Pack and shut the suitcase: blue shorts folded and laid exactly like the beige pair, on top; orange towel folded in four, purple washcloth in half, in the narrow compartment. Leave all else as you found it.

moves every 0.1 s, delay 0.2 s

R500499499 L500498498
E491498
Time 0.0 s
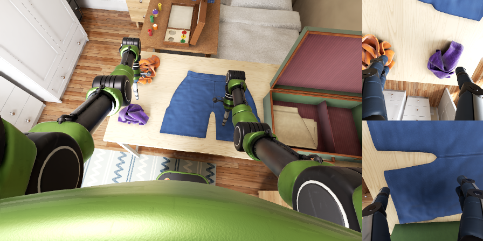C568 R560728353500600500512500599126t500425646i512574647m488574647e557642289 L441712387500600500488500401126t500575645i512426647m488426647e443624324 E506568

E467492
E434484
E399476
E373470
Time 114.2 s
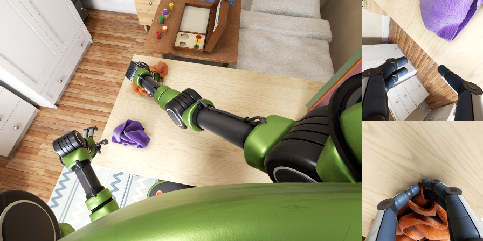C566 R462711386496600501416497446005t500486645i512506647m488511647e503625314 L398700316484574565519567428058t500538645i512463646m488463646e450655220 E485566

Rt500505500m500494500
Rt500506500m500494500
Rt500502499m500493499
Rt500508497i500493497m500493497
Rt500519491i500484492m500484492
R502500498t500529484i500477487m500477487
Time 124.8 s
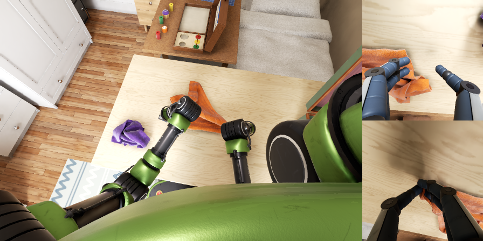C566 R564700319503598520404508475000t500492645i512499646m488505647e550646217 L489696335503599516402500517050t500534645i512467647m488467647e455653253 E485566

R495503504497501503500 L516508503495499500500
R494503505497501504500 L516510503494499500500
R493502506497501504500 L516511503493499500500
R493502506497501504500 L515513503493499500500
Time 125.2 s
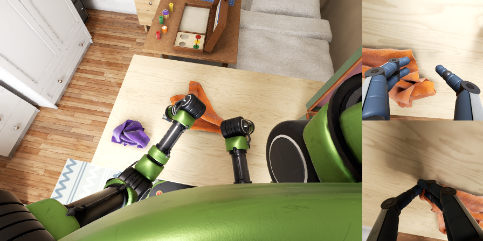C566 R563700320501598518403505476000t500492645i512499646m488505647e550647220 L494698336503599512401501516050t500534645i512467647m488467647e458652257 E485566

R493503506497501504500 L513515503493499499500
R493503506497502504500 L510517502494499499500
R492504506497502504500 L508518501495499499500
R493503505497501504500 L505517500497499500500
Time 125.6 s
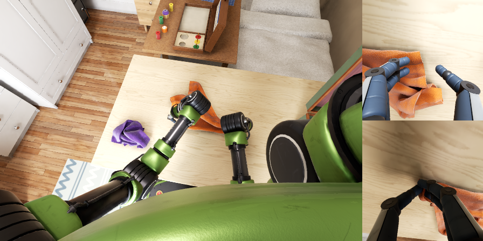C566 R560702323496599514403499477000t500492645i512499646m488505647e549649224 L499703337503600503401502515050t500534645i512467647m488467647e463649262 E485566

R494502504497501503500 L503515500
R496501502 L501511499
R497501502499501501500 L500509499
hold
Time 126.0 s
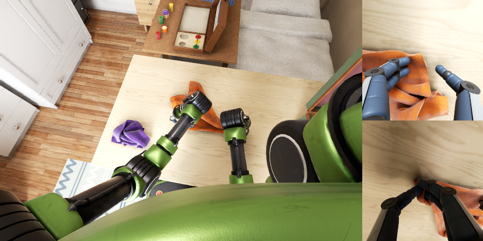C566 R558703325492599511403495478000t500492645i512499646m488505647e549651228 L501709337503600499401503514050t500534645i512467647m488467647e465647266 E485566

hold
hold
L499503499500500499500t500496500i500504500m500504500
Lt500495500i500505500
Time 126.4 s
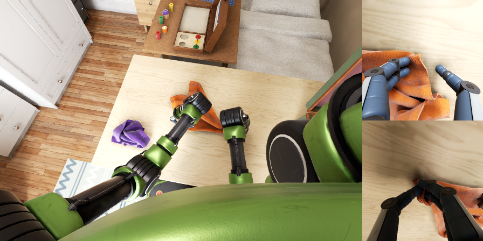C566 R558703325491599510402494479000t500492645i512499646m488505647e549652230 L501710338504600500401504514049t500534645i512467646m488467646e465647266 E485566

L498502499500500498500t500495500m500504500
L498502498500500498500t500495500i500504500m500504500
R499499499 Lt500495500i500505500m500504500
Lt500495500m500504500
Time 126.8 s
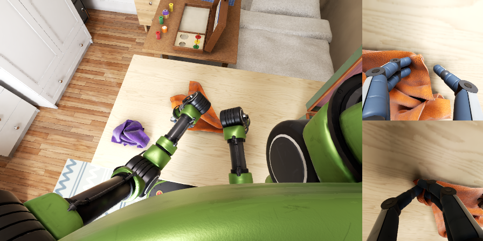C566 R558703325491599510402494479000t500492645i512499646m488505647e549652230 L502710338506600499401506514042t500529646i512470646m488470646e465647266 E485566

Lt500495500i500504500m500504500
Lt500495500i500504500m500504500
Lt500495500i500504500m500504500
Lt500495500i500504500m500499500
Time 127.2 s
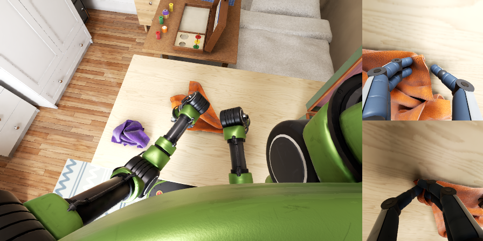C566 R558703325491599510402494479000t500492645i512499646m488505647e549652230 L502710337507600499401507514034t500523646i512472646m488472646e464648266 E485566

Lt500495500i500504500
Lt500495500i500504500
L498502499t500495500i500505500
Lt500495500i500499500m500499501
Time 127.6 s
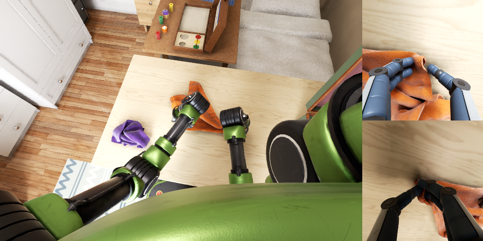C566 R558703325491599510402494479000t500492645i512499646m488505647e549652230 L502710337507600499401507514027t500517646i512474646m488473646e464648266 E485566

Lt500495500i500499500
Lt500495500
Lt500495500
Lt500495500
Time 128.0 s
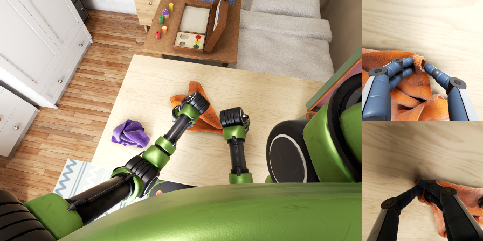C566 R558703325491599510402494479000t500492645i512499646m488505647e549652230 L502710337507600499401507514021t500511646i512474646m488473646e464648266 E485566

Lt500495500
Lt500495500
hold
Lt500490494i500509498m500509498
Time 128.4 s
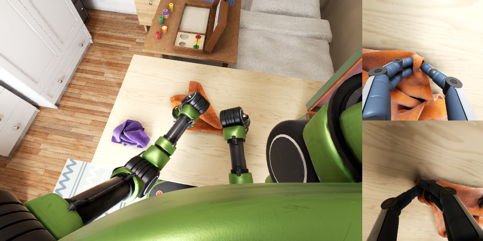C566 R558703325491599510402494479000t500492645i512499646m488505647e549652230 L502710337507600499401507514016t500506646i512473646m488472646e464648266 E485566

Lt500481487i500518495m500518495
Lt500475482i500524492m500524492
Lt500481487m500519494
Li500519494
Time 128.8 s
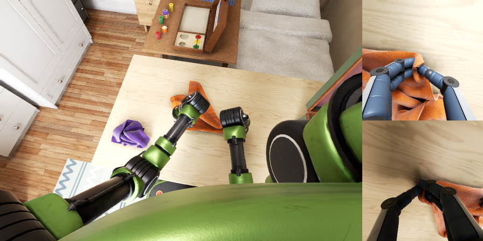C566 R558703325491599510402494479000t500492645i512499646m488505647e549652230 L502710337507600499401507514001t500497641i512478645m488479645e464648266 E485566

hold
R499497499 L498499498
R499492499e499493500 L498494498e500493500
R500485499e499485500 L498487499e500485500
R500478499e499477500 L499479499500500500500e500477501
R500472499e499474500 L499472499m500517494e500474501
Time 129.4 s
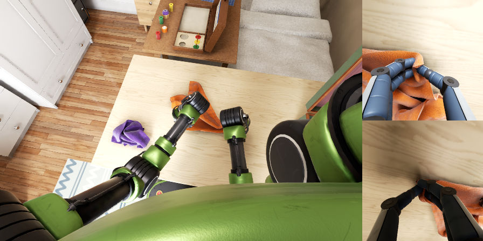C566 R558703325491599510402494479000t500492645i512499646m488505647e549652230 L501710337507600499401507514000t500496641i512479645m488480644e464648265 E485566

R499467498e500473501 L499467499e500473500
R499467499e500473501 L499467499e500473500
R499470499e500473501 L499469499e500473501
R499472499e499473501 L500471499e500473501
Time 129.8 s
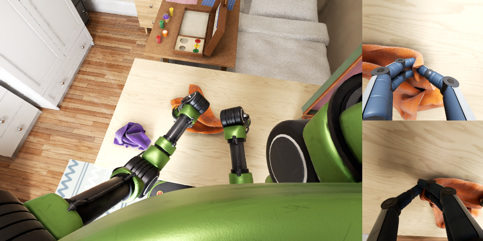C566 R558702325491599510402494479000t500492645i512499646m488505647e549653230 L501710337507600499401507514000t500497641i512479645m488480645e464649265 E485566

R500472499e499473500 L500472499e500473501
R500472499e499473500 L500472499e500473501
R500472499e499473500 L499472499e500473500
R499473499e500473500 L499472499e500473500
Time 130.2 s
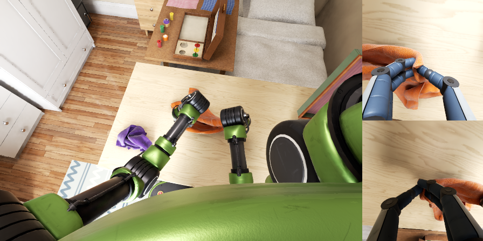C566 R558701325491599510402494479000t500492645i512499646m488505647e549653230 L501709337507600499401507514000t500497641i512479645m488480645e464649265 E485566

R499473499e500473500 L499473499e500473500
R499474499e500473500 L499474498e500473500
R499473498e500473500 L499474498e500473500
R499472498e500473500 L499473499e500473500
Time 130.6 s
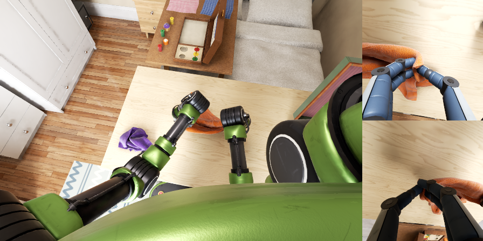C566 R558701325491599510402494479000t500492645i512499646m488505647e549653230 L501709337507600499401507514000t500497641i512479645m488480645e464649265 E485566

R499472498e500473500 L500473499e500473501
R500473499e499473500 L500473499e501473501
R500477499e499473500 L500476499e501473501
R500482499e499476500 L499481499e500475501
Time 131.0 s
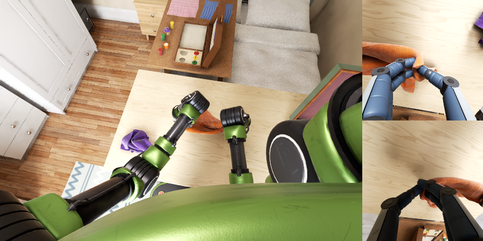C566 R558701325491599510402494479000t500492645i512499646m488505647e549652229 L501709337507600499401507514000t500497641i512479645m488480645e464648265 E485566

R499489499e500484500 L499489499e500483501
hold
hold
hold
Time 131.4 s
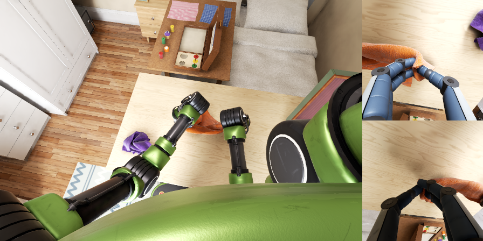C566 R558703325491599510402494479000t500492645i512499646m488505647e549652230 L501711337507600499401507514000t500497641i512479645m488480645e464648265 E485566

hold
R499495502502499500500 L499495501501499500500
R499492505503499500500 L498491503503498499500
R499487511506498500500 L497486507506497499500
